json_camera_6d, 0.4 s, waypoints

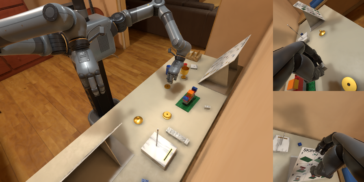R -142 -19 523, 7 71 70, 34 64 -69, 44, tips 17 17 123, 26 77 124, 6 77 125, -13 40 66. L 232 -74 955, 3 73 68, 53 -59 61, 9, tips 17 -34 123, 25 -60 124, 6 -59 124, -13 -42 57. Base. Camera 1512, -6 -71 -70
{"right": {"position": [-0.142, -0.019, 0.523], "rotation": [0.937, -0.288, 0.200, 0.343, 0.641, -0.687], "gripper": 0.044, "thumb": [0.017, 0.017, 0.123], "index": [0.026, 0.077, 0.124], "middle": [0.006, 0.077, 0.125], "ring": [-0.013, 0.040, 0.066]}, "left": {"position": [0.232, -0.074, 0.955], "rotation": [-0.849, -0.339, 0.405, 0.527, -0.594, 0.608], "gripper": 0.009, "thumb": [0.017, -0.034, 0.123], "index": [0.025, -0.060, 0.124], "middle": [0.006, -0.059, 0.124], "ring": [-0.013, -0.042, 0.057]}, "base": [0.000, 0.000, 0.000]}

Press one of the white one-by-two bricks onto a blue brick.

{"right": {"position": [-0.141, -0.019, 0.523], "rotation": [0.937, -0.287, 0.200, 0.344, 0.642, -0.686], "gripper": 0.044, "thumb": [0.017, 0.016, 0.123], "index": [0.027, 0.077, 0.124], "middle": [0.006, 0.078, 0.124], "ring": [-0.013, 0.041, 0.066]}, "left": {"position": [0.276, -0.033, 0.872], "rotation": [-0.755, -0.427, 0.497, 0.655, -0.538, 0.532], "gripper": 0.000, "thumb": [0.022, -0.068, 0.106], "index": [0.024, -0.042, 0.117], "middle": [0.006, -0.041, 0.115], "ring": [-0.013, -0.041, 0.058]}, "base": [0.000, 0.000, 0.000]}
